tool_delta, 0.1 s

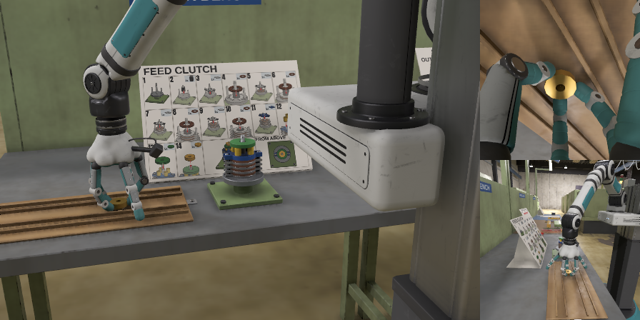R -259 385 940, 0 100 0, -96 0 -30, 31, tips 0 -22 146, 101 -33 139, 14 19 147, -14 20 146, -103 -33 137. Base. Camera 406, 0 30 95, 100 1 0

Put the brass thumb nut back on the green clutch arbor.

R500500494500500500485t500510495i496501503m495491495r505493496l506502504
